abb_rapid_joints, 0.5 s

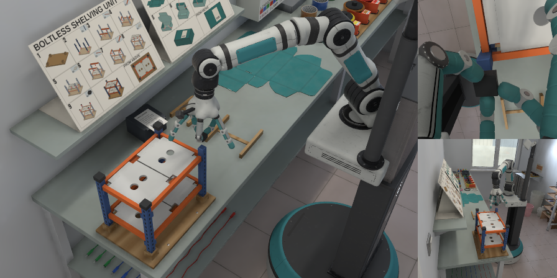R joints -54 25 75 9 73 116, 391 530 310, -6 18 -98, 44 -88 -18, 25, tips 0 -20 132, 89 -29 145, 12 16 133, -12 17 133, -100 -33 140. Torso joints 675. Base. Camera -281 1459 1417, 41 -59 -70, -82 -58 1
MoveAbsJ [-54.4,25.4,75.0,9.0,73.2,116.0], vmax, fine, tool0;
g_MoveTo 24.9;
Set_thumb [0.0,-20.4,132.4];
Set_index [89.4,-28.5,144.8];
Set_middle [12.2,15.8,132.9];
Set_ring [-12.5,16.9,132.5];
Set_little [-99.5,-32.6,140.3];
Set_torso [674.7];
Set_base [0.0,0.0,0.0];

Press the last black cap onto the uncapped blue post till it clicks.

MoveAbsJ [-54.7,26.5,76.6,10.4,70.5,115.4], vmax, fine, tool0;
g_MoveTo 9.9;
Set_thumb [0.0,-16.3,129.9];
Set_index [89.5,-28.5,144.8];
Set_middle [9.7,14.0,131.0];
Set_ring [-8.2,11.0,128.4];
Set_little [-99.7,-32.6,140.2];
Set_base [0.0,0.1,0.0];
